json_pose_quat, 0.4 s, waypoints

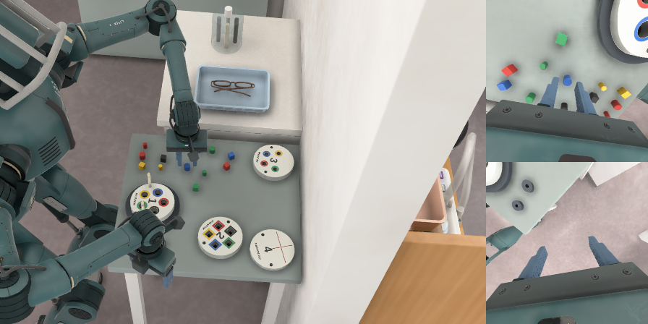R 412 -270 970, 0 1 -100, 91 -42 0, 80. L 425 144 860, 1 0 -100, -99 -15 -1, 32. Base. Camera 616 -941 2347, -2 60 -80, 99 12 7
{"right": {"position": [0.412, -0.270, 0.970], "rotation": [0.004, -0.844, -0.537, -0.005], "gripper": 0.080}, "left": {"position": [0.425, 0.144, 0.860], "rotation": [0.004, -0.758, 0.652, -0.002], "gripper": 0.032}, "base": [0.000, 0.000, 0.000]}

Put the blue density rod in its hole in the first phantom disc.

{"right": {"position": [0.412, -0.269, 0.969], "rotation": [0.001, -0.844, -0.536, -0.005]}, "left": {"position": [0.423, 0.145, 0.848]}}
